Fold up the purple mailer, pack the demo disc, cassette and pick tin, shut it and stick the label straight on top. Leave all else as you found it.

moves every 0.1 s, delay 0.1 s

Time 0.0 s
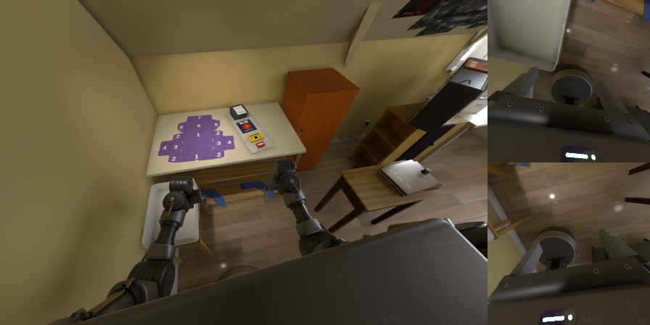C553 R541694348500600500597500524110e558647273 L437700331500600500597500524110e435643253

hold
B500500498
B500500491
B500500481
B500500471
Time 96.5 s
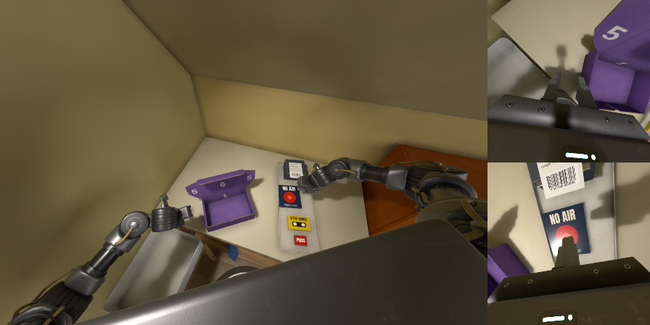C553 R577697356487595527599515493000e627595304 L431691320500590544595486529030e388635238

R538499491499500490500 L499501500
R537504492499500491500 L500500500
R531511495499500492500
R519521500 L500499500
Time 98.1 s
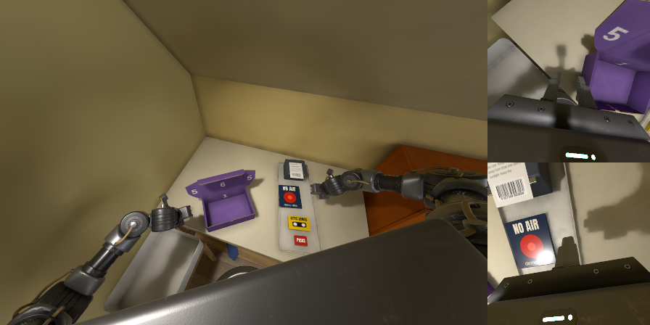C553 R595700354498592540600506493000e634593295 L430691320500590544595486529030e388635237

R479487495493502498500
R474502498486502496500 L499502501
R478518502485502495500
R487531504489502497500 L500499501
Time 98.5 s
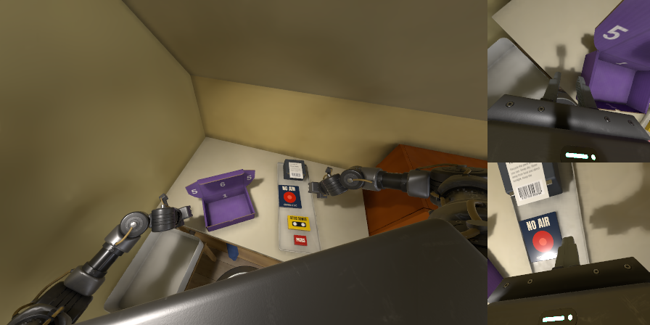C553 R587697353500594533599503490000e629595302 L431691320500590544595486529030e388635237

R495537506494501498500 L501498500
R501530506
R501517503
R500504501500500500500
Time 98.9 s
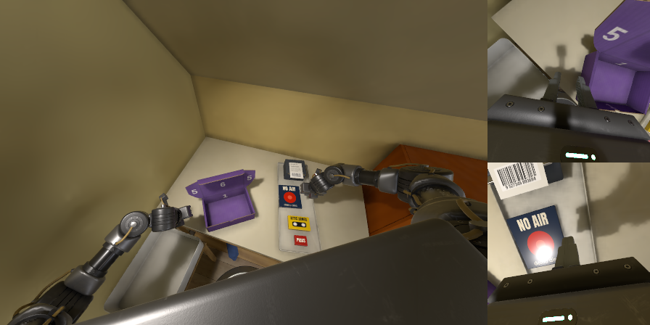C553 R585709355503597526599500489000e620602305 L430691320500590544595486529030e388635237

hold
R499500500 L499501499
hold
R500501500
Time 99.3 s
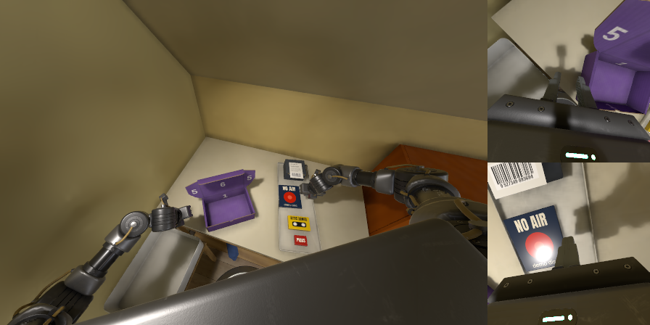C553 R585710355503597526599500489000e620602305 L431691320500590544595486529030e388635237

R501502501
R501514504
R502525507500499500500
R502528507 L500499500
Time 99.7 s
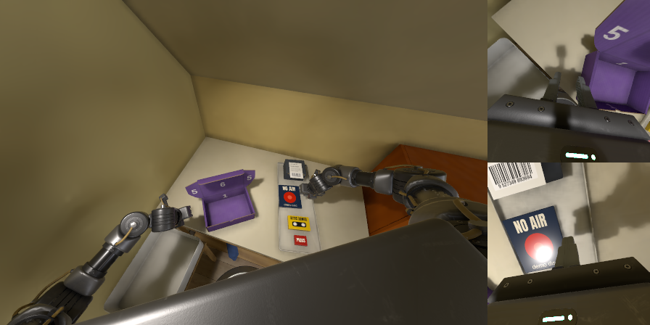C553 R585713356503597526599500489000e617605306 L430691320500590544595486529030e388635237

R502522506
R501513503
R500505501 L501500500
hold
